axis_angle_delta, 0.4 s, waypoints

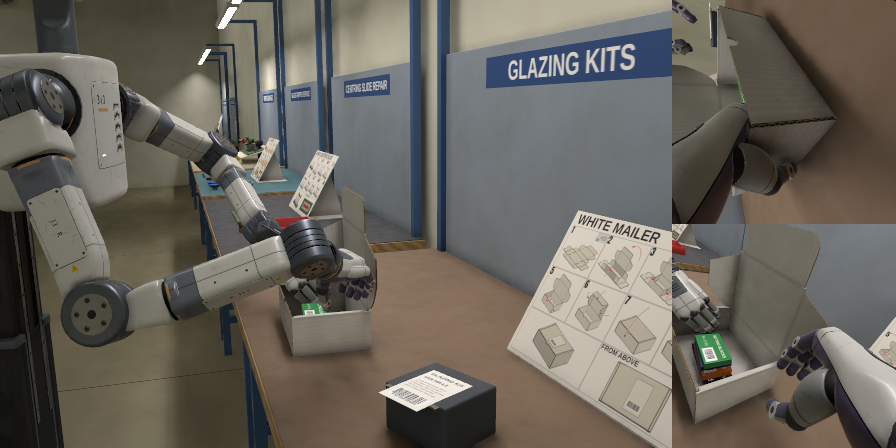R 547 -121 135, -5 48 -88, 65 68 34, 38, tips 14 21 124, 21 73 125, 4 73 125, -13 74 122, -28 76 109. L 505 179 22, 57 19 -80, -22 97 8, 4, tips 14 -37 124, 20 -55 124, 4 -56 125, -13 -56 121, -28 -55 109. Base. Camera 522 -1240 480, 2 98 -18, 100 -3 -3

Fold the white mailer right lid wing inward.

right position: 0.9 -1.3 0.3; rotation: 0.55 0.67 -0.49 17.5; gripper: 3.7; thumb: 0.0 0.0 0.0; index: 0.0 0.0 0.0; middle: 0.0 0.0 0.0; ring: 0.0 0.0 0.0; little: 0.0 0.0 0.0
left position: 0.1 0.1 -0.7; rotation: 0.09 0.73 0.68 0.6; gripper: 0.0; thumb: 0.4 -2.6 -1.2; index: 0.0 1.1 -0.5; middle: 0.1 0.5 -0.3; ring: 0.0 0.5 -0.1; little: 0.1 0.1 0.0
base: 0.0 0.0 0.0
